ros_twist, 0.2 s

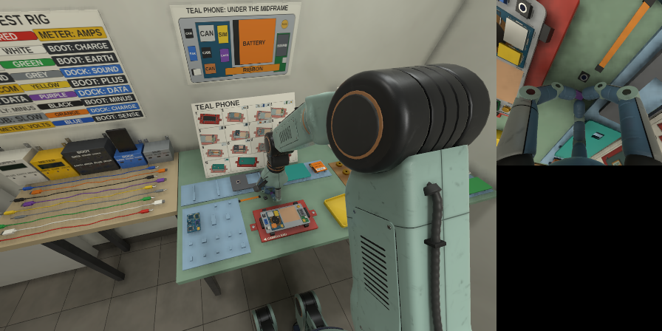R 447 -2 807, -1 0 -100, 100 2 -1, 13, tips 0 -14 133, 12 7 133, -13 8 134. Base. Head -14 46. Camera 62 190 1396, 68 -17 -72, -25 -97 0

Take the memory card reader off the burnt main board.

twist: {linear: {x: 0.000, y: 0.000, z: -0.028}, angular: {x: 0.00, y: 0.00, z: 0.00}}
gripper: {position: 0.000}
thumb: {thumb_x: 0.000, thumb_y: 0.000, thumb_z: 0.000}
index: {index_x: 0.000, index_y: 0.000, index_z: 0.000}
middle: {middle_x: 0.000, middle_y: 0.000, middle_z: 0.000}
cmd_vel: {linear: {x: 0.000, y: 0.000}, angular: {z: 0.00}}
head: {pan: 0.00, tilt: 0.00}
